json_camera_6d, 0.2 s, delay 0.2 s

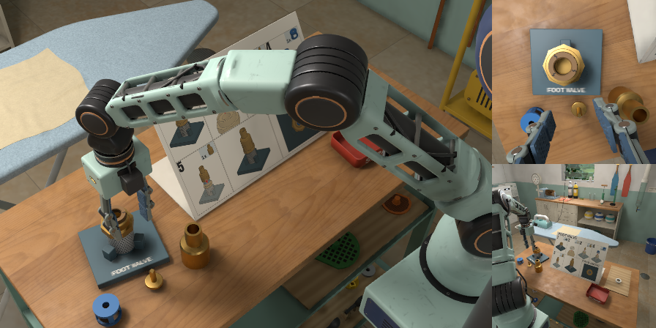R -211 101 1144, -1 65 76, 75 -50 44, 54. Base. Camera 1097, 1 -66 -75
{"arm": {"position": [-0.211, 0.101, 1.144], "rotation": [-0.665, -0.568, 0.485, 0.747, -0.500, 0.438], "gripper": 0.054}, "base": [0.000, 0.000, 0.000]}

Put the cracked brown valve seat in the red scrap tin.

{"arm": {"position": [-0.251, 0.080, 1.188], "rotation": [-0.666, -0.567, 0.485, 0.746, -0.501, 0.438], "gripper": 0.060}, "base": [0.000, 0.000, 0.000]}
